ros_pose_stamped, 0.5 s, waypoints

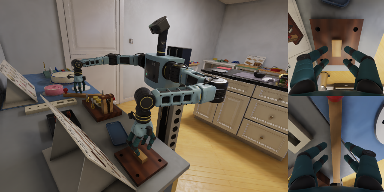R 594 -339 60, 0 0 -100, -41 -91 0, 42, tips 19 -29 131, 19 29 131, -19 29 131, -19 -29 131. L 406 465 79, 0 -1 -100, -98 -22 0, 38, tips 19 27 131, 19 -27 131, -19 -27 131, -19 27 131. Base. Camera 616 859 494, -43 -82 -38, -90 44 7
right_pose: {position: {x: 0.5943, y: -0.3386, z: 0.0598}, orientation: {x: 0.978, y: -0.210, z: 0.000, w: 0.002}}
right_gripper: {position: 0.0419}
right_thumb: {thumb_x: 0.0186, thumb_y: -0.0291, thumb_z: 0.1309}
right_index: {index_x: 0.0186, index_y: 0.0291, index_z: 0.1313}
right_middle: {middle_x: -0.0186, middle_y: 0.0289, middle_z: 0.1309}
right_ring: {ring_x: -0.0186, ring_y: -0.0289, ring_z: 0.1310}
left_pose: {position: {x: 0.4061, y: 0.4655, z: 0.0788}, orientation: {x: 0.781, y: -0.625, z: 0.000, w: 0.003}}
left_gripper: {position: 0.0381}
left_thumb: {thumb_x: 0.0186, thumb_y: 0.0274, thumb_z: 0.1309}
left_index: {index_x: 0.0186, index_y: -0.0269, index_z: 0.1308}
left_middle: {middle_x: -0.0186, middle_y: -0.0272, middle_z: 0.1311}
left_ring: {ring_x: -0.0186, ring_y: 0.0271, ring_z: 0.1311}
base: {forward: 0.0000, left: 0.0000, turn_left: 0.000}

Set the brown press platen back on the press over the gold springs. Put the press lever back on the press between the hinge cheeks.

right_pose: {position: {x: 0.5946, y: -0.3384, z: 0.0601}, orientation: {x: 0.978, y: -0.210, z: 0.001, w: 0.002}}
right_thumb: {thumb_x: 0.0186, thumb_y: -0.0287, thumb_z: 0.1311}
right_index: {index_x: 0.0186, index_y: 0.0291, index_z: 0.1315}
right_middle: {middle_x: -0.0186, middle_y: 0.0290, middle_z: 0.1312}
right_ring: {ring_x: -0.0186, ring_y: -0.0286, ring_z: 0.1310}
left_pose: {position: {x: 0.4056, y: 0.4667, z: 0.0750}, orientation: {x: 0.781, y: -0.625, z: -0.001, w: 0.000}}
left_gripper: {position: 0.0380}
left_index: {index_x: 0.0186, index_y: -0.0269, index_z: 0.1307}
left_middle: {middle_x: -0.0186, middle_y: -0.0266, middle_z: 0.1303}
left_ring: {ring_x: -0.0186, ring_y: 0.0269, ring_z: 0.1307}
base: {forward: 0.0001, left: -0.0002, turn_left: 0.000}
